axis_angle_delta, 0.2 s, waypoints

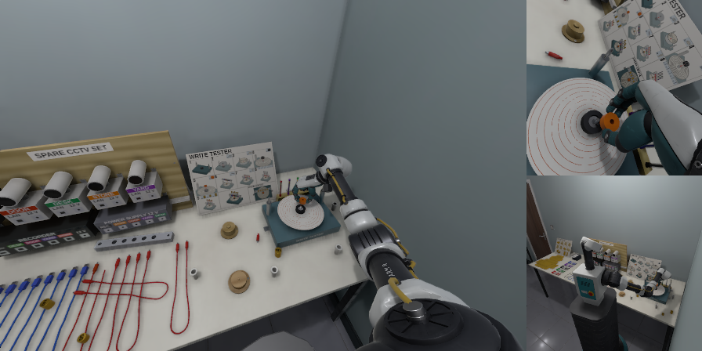R 522 -469 132, 0 0 -100, 77 64 0, 24, tips 15 26 124, 25 65 125, 7 66 125, -10 43 56, -22 42 51. Base. Camera 71 -45 738, 70 -35 -62, -45 -89 0

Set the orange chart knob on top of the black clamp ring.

position: -0.9 1.2 -0.8; rotation: -0.44 -0.86 0.28 0.7; gripper: 1.0; thumb: 0.1 1.1 -0.3; index: -0.2 -0.5 -0.1; middle: 0.0 -0.5 -0.1; ring: 0.0 0.0 0.0; little: 0.0 0.0 0.0
base: 0.0 0.0 0.0
